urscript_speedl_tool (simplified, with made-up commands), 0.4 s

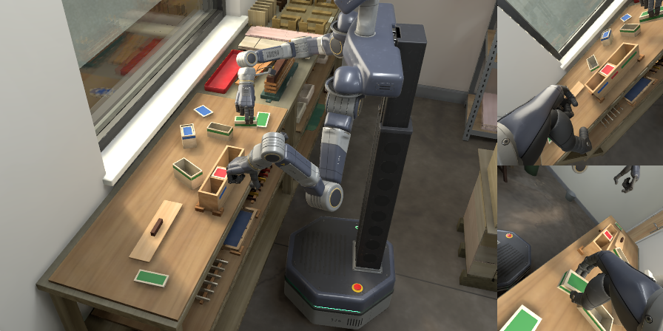R -14 1199 1724, 0 100 2, -6 2 -100, 31, tips 15 23 124, 23 69 125, 7 69 125, -10 43 56, -22 42 51. L -32 1086 1199, 0 100 0, 83 0 -56, 29, tips 16 -16 107, 16 -77 107, 6 -44 74, -10 -40 66, -21 -39 60. Base. Camera 2117, -1 64 77, 100 2 0

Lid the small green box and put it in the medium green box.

right: speedl(in_tool([-0.205, -0.009, -0.009, 0.14, 0.11, 0.55]), a=5)
right: rq_move(210)
right: set_thumb([0.000, 0.000, 0.000])
right: set_index([0.000, 0.000, 0.000])
right: set_middle([0.000, 0.000, 0.000])
right: set_ring([0.000, 0.000, 0.000])
right: set_little([0.000, 0.000, 0.000])
left: speedl(in_tool([-0.001, -0.001, 0.000, 0.00, 0.00, 0.00]), a=5)
left: rq_move(178)
left: set_thumb([0.000, 0.000, 0.000])
left: set_index([0.000, 0.000, 0.000])
left: set_middle([0.000, 0.000, 0.000])
left: set_ring([0.000, 0.000, 0.000])
left: set_little([0.000, 0.000, 0.000])
set_base([0.000, 0.000, 0.000])
